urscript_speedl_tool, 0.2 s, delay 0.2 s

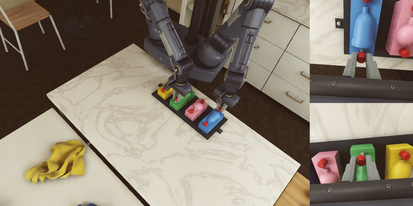R 166 1009 809, 0 100 0, -71 0 70, 18. L 380 1010 754, 0 100 0, -71 0 71, 18. Base. Camera 1956, 4 79 61, 100 -5 0

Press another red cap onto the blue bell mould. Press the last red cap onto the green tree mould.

speedl(in_tool([0.001, 0.002, 0.000, 0.00, 0.00, 0.00]), a=5) # right
rq_move(255) # right
speedl(in_tool([0.000, 0.004, 0.000, 0.00, 0.00, 0.00]), a=5) # left
rq_move(254) # left
set_base([0.000, 0.000, 0.00])
